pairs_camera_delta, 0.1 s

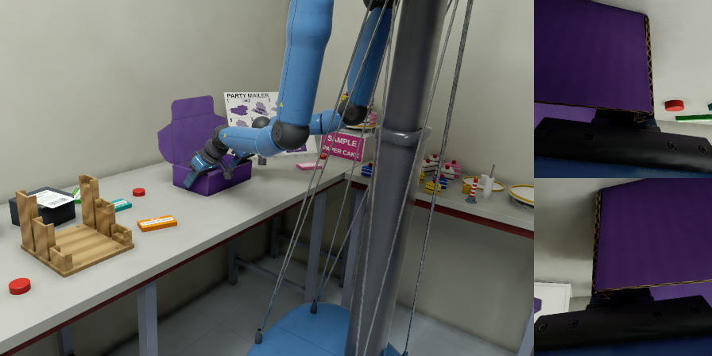R -127 -45 1669, -49 61 62, -59 30 -75, 16. L -262 15 1473, -57 65 51, -51 20 -83, 16. Camera 559, 6 -94 -34

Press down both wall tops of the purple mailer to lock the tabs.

R: position x=+0 y=+13 z=+6 rotation rx=+0.9 ry=+1.6 rz=-0.5 grip=-3 | L: position x=-2 y=+15 z=+4 rotation rx=-1.1 ry=-1.7 rz=+0.1 grip=-4
